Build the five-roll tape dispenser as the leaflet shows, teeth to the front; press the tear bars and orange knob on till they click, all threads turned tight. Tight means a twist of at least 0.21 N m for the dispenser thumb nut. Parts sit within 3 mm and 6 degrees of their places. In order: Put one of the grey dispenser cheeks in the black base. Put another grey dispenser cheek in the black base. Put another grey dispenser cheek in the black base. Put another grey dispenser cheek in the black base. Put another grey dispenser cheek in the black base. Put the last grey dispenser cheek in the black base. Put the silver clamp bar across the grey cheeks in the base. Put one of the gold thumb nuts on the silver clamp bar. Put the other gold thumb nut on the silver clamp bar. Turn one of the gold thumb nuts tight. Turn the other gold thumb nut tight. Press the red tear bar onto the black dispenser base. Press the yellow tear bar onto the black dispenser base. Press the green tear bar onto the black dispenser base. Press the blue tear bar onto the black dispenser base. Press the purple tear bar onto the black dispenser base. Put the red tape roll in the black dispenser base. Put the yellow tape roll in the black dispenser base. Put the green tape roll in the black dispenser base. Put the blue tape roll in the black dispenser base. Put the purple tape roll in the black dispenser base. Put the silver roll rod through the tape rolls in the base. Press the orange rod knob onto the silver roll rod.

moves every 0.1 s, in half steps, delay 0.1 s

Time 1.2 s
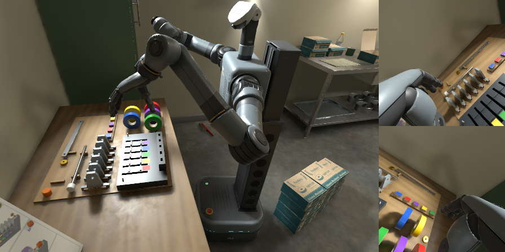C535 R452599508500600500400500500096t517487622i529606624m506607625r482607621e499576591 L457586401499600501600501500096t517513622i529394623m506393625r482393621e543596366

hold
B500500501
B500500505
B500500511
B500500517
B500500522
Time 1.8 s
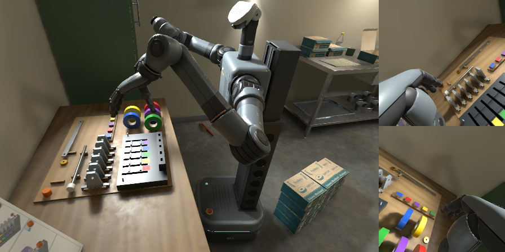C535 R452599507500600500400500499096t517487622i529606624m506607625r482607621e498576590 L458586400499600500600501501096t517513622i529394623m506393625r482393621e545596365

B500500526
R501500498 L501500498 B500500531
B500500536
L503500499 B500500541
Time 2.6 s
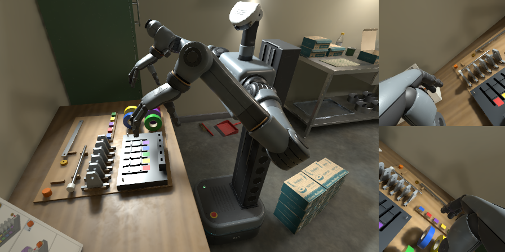C535 R451599480500600500402500478096t517487622i529606624m506607625r482607621e479576571 L480586376499600500598501522096t517513622i529394623m506393625r482393621e572596361

B500500561
R501498498 B500500564
L503500499 B500500568
B500500571
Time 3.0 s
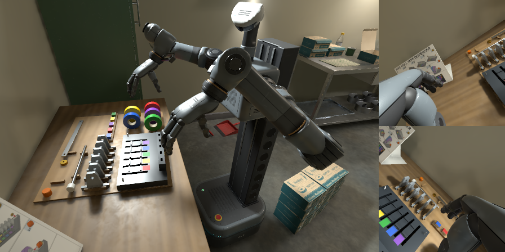C535 R457599454500600500409500458096t517487622i529606624m506607625r482607621e463576546 L506586359499600500591501541096t517513622i529394623m506393625r482393621e603596364

B500500574
B500500577
R502500501 B500500580
B500500582
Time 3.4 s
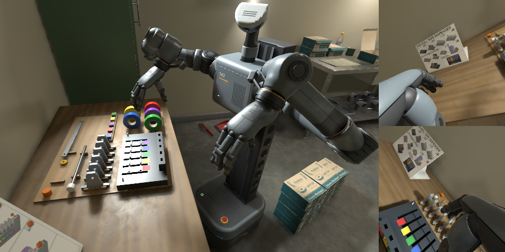C535 R466599431500600500419500441096t517487622i529606624m506607625r482607621e456576526 L534586348499600500581501558096t517513622i529394623m506393625r482393621e624596370

B500500583
R500500500 L502498501 B500500584
B500500586
B500500587
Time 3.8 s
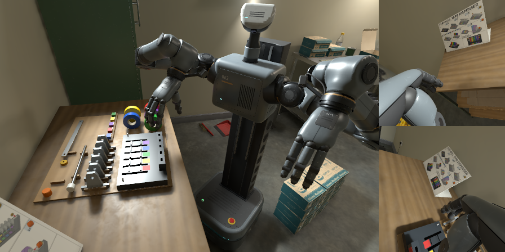C535 R485599405500600500436500423096t517487622i529606624m506607625r482607621e451576495 L571586341499600500564501577096t517513622i529394623m506393625r482393621e653596385

B500500588
B500500588
B500500587
B500500587
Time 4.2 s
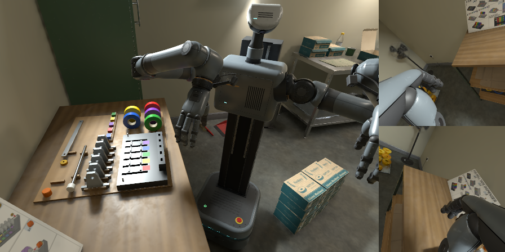C535 R511599384500600500458500409096t517487622i529606624m506607625r482607621e455576462 L611586345499600500542501591096t517513622i529394623m506393625r482393621e678596408

B500500586
B500500586
B500500584
B500500583
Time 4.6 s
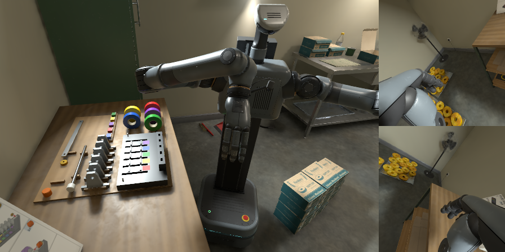C535 R541599371500600500483500401096t517487622i529606624m506607625r482607621e467576431 L648586358499600499517501598096t517513622i529394623m506393625r482393621e697596437

B500500580
B500500578
B500500576
B500500573
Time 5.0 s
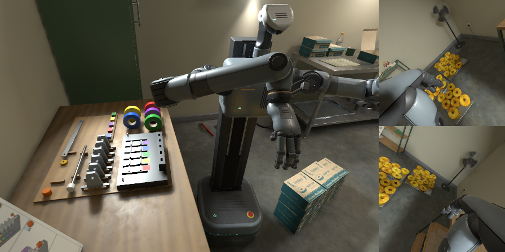C535 R571599365500600500507500400096t517487622i529606624m506607625r482607621e485576406 L678586379499600499493501600096t517513622i529394623m506393625r482393621e706596468

B500500570
L498500499 B500500566
B500500563
B500500559
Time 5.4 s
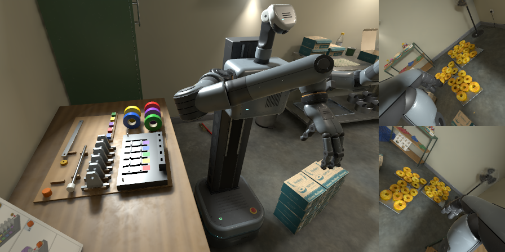C535 R599599367500600500528500404096t517487622i529606624m506607625r482607621e506576388 L700586403500600499472501596096t517513622i529394623m506393625r482393621e709596496

B500500555
B500500551
B500500546
R498500499 B500500542
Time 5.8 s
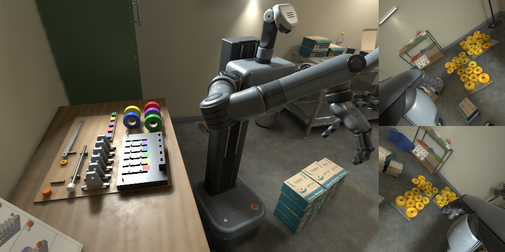C535 R619599372500600500544500410096t517487622i529606624m506607625r482607621e524576378 L713586425500600499456501590096t517513622i529394623m506393625r482393621e706596518

B500500537
L499500497 B500500533
R498500499 B500500528
B500500523
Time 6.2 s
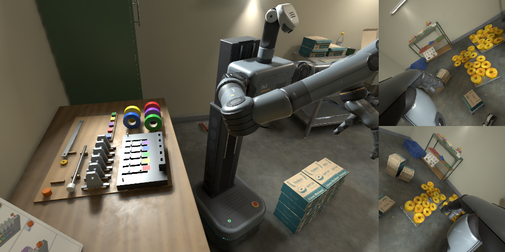C535 R633599378500600500554500416096t517487622i529606624m506607625r482607621e538576372 L720586441500600499446501584096t517513622i529394623m506393625r482393621e702596533

B500500517
R496498499 L498498499 B500500512
B500500508
R498500499 B500500503
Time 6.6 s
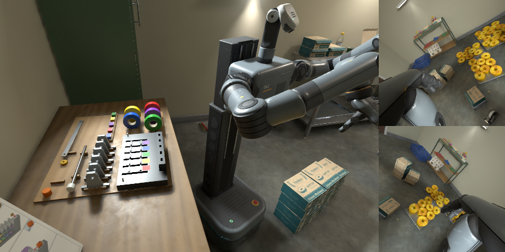C535 R639599381500600500559500419096t517487622i529606624m506607625r482607621e544576370 L723586449500600499441501581096t517513622i529394623m506393625r482393621e700596539

B501500497
B502500490
B503500482
L499500497 B504500475
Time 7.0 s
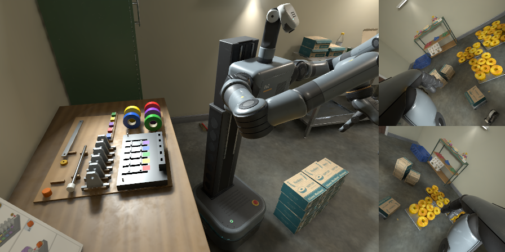C535 R639599381500600500559500419096t517487622i529606624m506607625r482607621e544576370 L723586449500600499441501581096t517513622i529394623m506393625r482393621e700596539

L498500495 B506500470
B507500465
R499500497 B508500460
R498500499 B509500454
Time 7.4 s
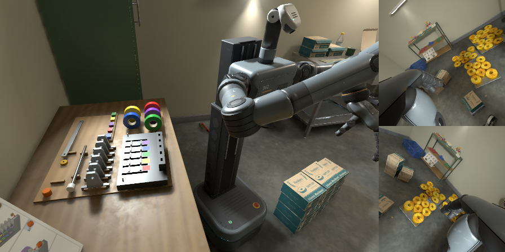C535 R630599374500600500552500414096t517487622i529606624m506607625r482607621e535576371 L719586434500600499449501586096t517513622i529394623m506393625r482393621e705595526

B510500449
B511499443
B512499439
B513499435
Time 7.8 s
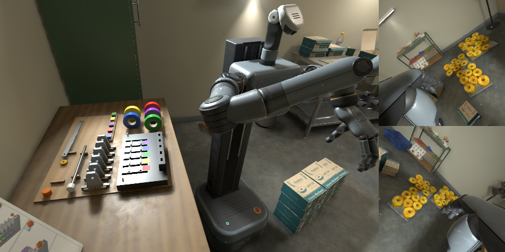C535 R614599364500600500538500408096t517487622i529606624m506607625r482607621e519576376 L711586409500600499462501593096t517513622i529394623m506393625r482393621e711595503

R498500499 L498500499 B513499431
L498500499 B514499427
B515499424
B516499421
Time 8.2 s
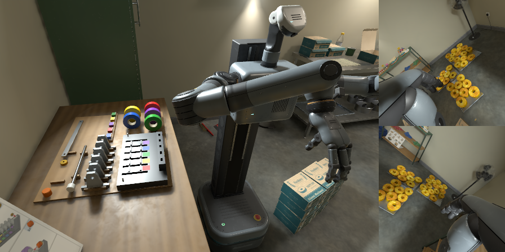C535 R590599354500600500518500402096t517487622i529606624m506607625r482607621e499576385 L694587379499600499482501598096t517513622i529394623m506393625r482393621e713595470

R498500499 B516499418
L498498499 B516498416
B516498416
B517498415
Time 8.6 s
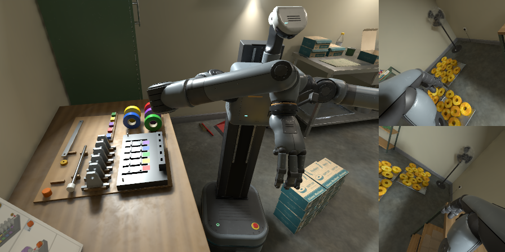C535 R559599349500600500494500400096t517487622i529606624m506607625r482607621e479576401 L667586347499600499506501600096t517513622i529394623m506393625r482393621e707595432

B517498416
B517498415
B516498416
L499500502 B516498417
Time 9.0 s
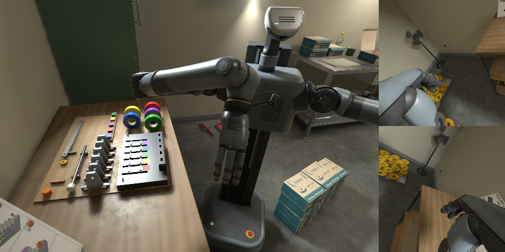C535 R526599352500600500468500405096t517487622i529606624m506607625r482607621e463576423 L630586323499600500532501595096t517513622i529394623m506393625r482393621e691595394

B516498419
B516498421
B515498424
B514498427
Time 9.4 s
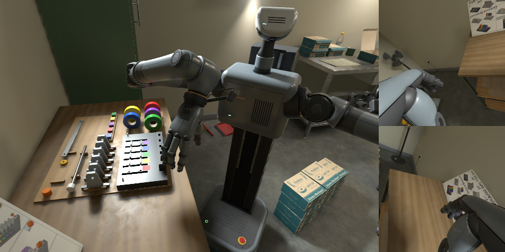C535 R496599363500600500446500416096t517487622i529606624m506607625r482607621e453576448 L589586309499600500555501584096t517513622i529394623m506393625r482393621e666595362

B514498430
B513498433
B512499437
B511499442
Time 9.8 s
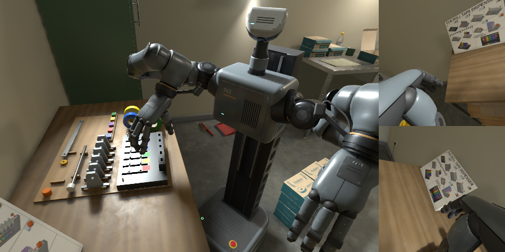C535 R473599379500600500429500430096t517487622i529606624m506607625r482607621e449576471 L552586305499600500571501570096t517513622i529394623m506393625r482393621e639595341

B511499446
B510499450
L502500501 B508499456
B507499461
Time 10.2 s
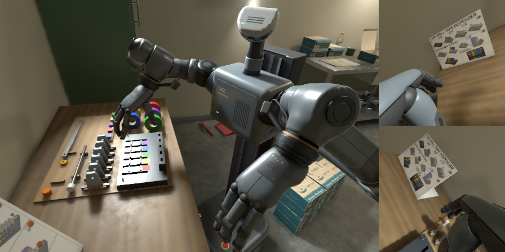C535 R457599395500600500417500444096t517487622i529606623m506607625r482607621e450576492 L521586309499600500583501556096t517513622i529394623m506393625r482393621e611595327

R503498499 B506499467
B505499473
L503500499 B504499479
R503500499 B503499484
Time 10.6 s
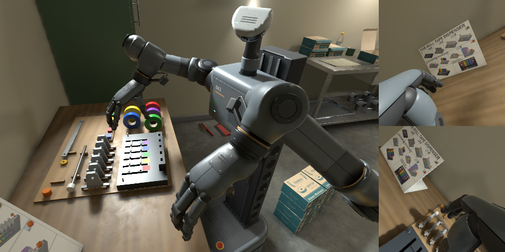C535 R451599404500600500413500451096t517487622i529606624m506607625r482607621e452576499 L507586312499600500587501548096t517513622i529394623m506393625r482393621e600595323

R503500499 L503498499 B501499491
hold
hold
hold
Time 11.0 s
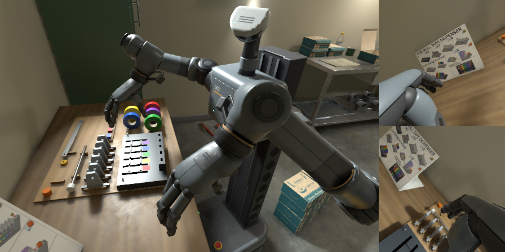C535 R449599406500600500411500454096t517487622i529606624m506607625r482607621e452576502 L503586314499600500589501546096t517513622i529394623m506393625r482393621e596595322

hold
hold
B501500497
B506500485
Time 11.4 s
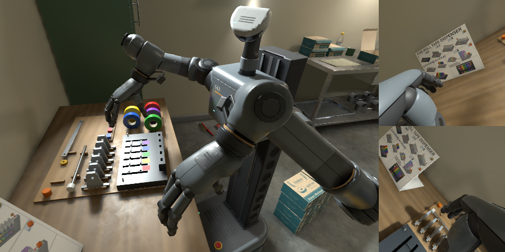C535 R449599406500600500411500454096t517487622i529606624m506607625r482607621e452576502 L503586314499600500589501546096t517513622i529394623m506393625r482393621e596595322

B512500467
R493502502 L491502501 B518499452
R490504505 L488502504 B522499445
B522499447
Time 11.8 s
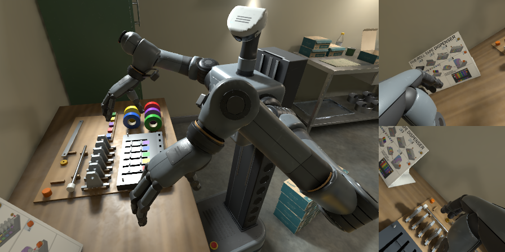C535 R442599416499600500407500463096t517487622i529606624m506607625r482607621e454576511 L486586318499600500593501537096t517513622i529394623m506393625r482393621e579595318

B519499455
B514500466
B507500482
R505498498 L505498498
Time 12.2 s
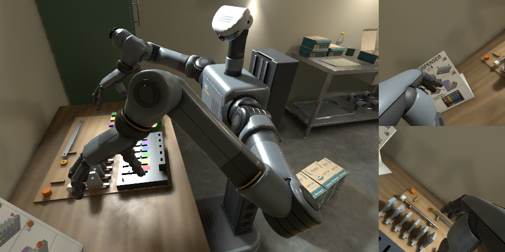C535 R429599433500600500403500477096t517487622i529606624m506607625r482607621e456576524 L458586329500600500597500523096t517513622i529394623m506393625r482393621e551595314

L506498496
R503498497 L505498498
hold
hold
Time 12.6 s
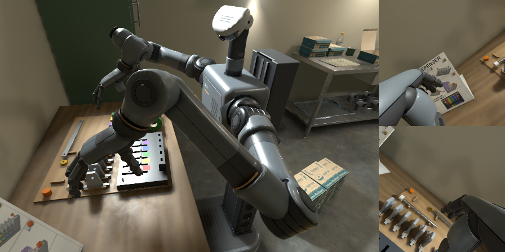C535 R429599432500600500403500477096t517487622i529606624m506607625r482607621e456576524 L459586329499600500597501523096t517513622i529394623m506393625r482393621e551595314

hold
hold
hold
hold
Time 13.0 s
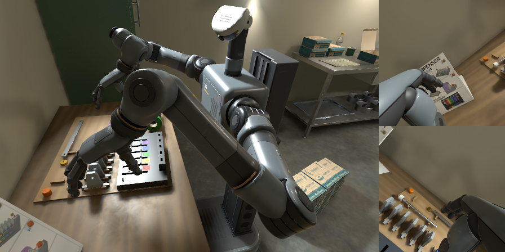C535 R429599433500600500403500478096t517487622i529606623m506607625r482607621e456576524 L458586330499600500598501522096t517513622i529394623m506393625r482393621e550595314

hold
hold
Lr501511501
Lr504542495
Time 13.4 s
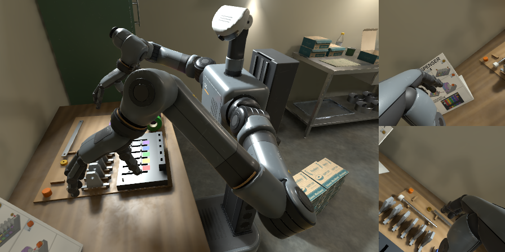C535 R429599433500600500402500478096t517487622i529606624m506607625r482607621e456576525 L458586330499600500598501522096t517513622i529394623m506393625r482393621e550595314

Lr505563468
Lr504552450
Lr501524457
hold
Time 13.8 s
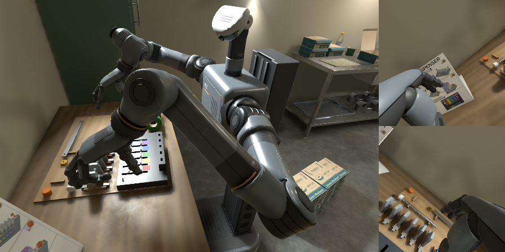C535 R429599433500600500402500478096t517487622i529606624m506607625r482607621e456576525 L458586330499600500598501522096t517513622i529394623m506393625r487460582e550595314

Lr500501493
Lr500500495
Lr500499496
Rr501490501
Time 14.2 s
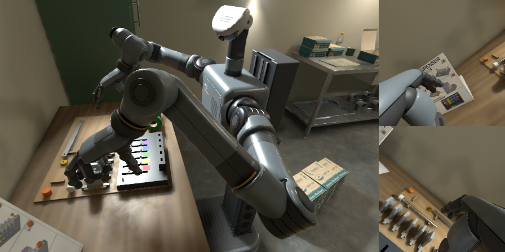C535 R429599433500600500403500478096t517487622i529606624m506607625r482607621e456576525 L458586330499600500598501522096t517513622i529394623m506393625r487461568e550595314

Rr504458495
Rr505437468
Rr504448448
Rr501476454
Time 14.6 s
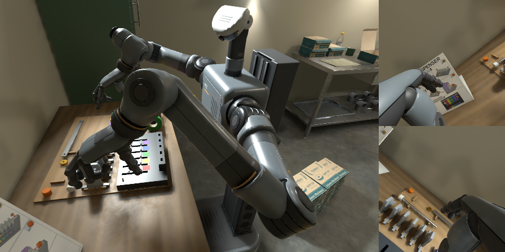C535 R429599433500600500403500478096t517487622i529606624m506607625r487544592e456576524 L458586330499600500598501522096t517513622i529394623m506393625r487460567e550595314

hold
Rr500500493
Rr500501497
hold
R505502498497500497500
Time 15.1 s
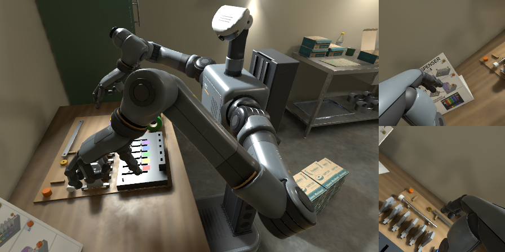C535 R429599433500600500403500478096t517487622i529606623m506607625r487540568e456576524 L458586330499600500598501522096t517513622i529394623m506393625r487460567e550595314

R510506495494498494500
R515512493491496488500
R520514490486496484500
R528516487482496479500
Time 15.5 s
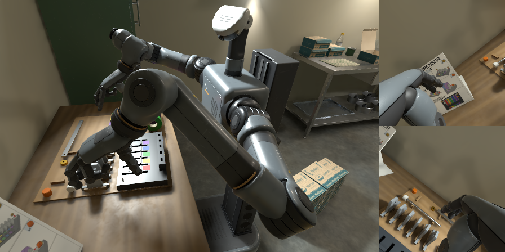C535 R431600432505600496403504476096t517487622i529606623m506607625r487541567e456578525 L458586330499600500598501522096t517513622i529394623m506393625r487460567e550595314

R536516483478496473500e507520517
R543514481473496469500
R547508481468496465500
R549502482466498460500e515538529
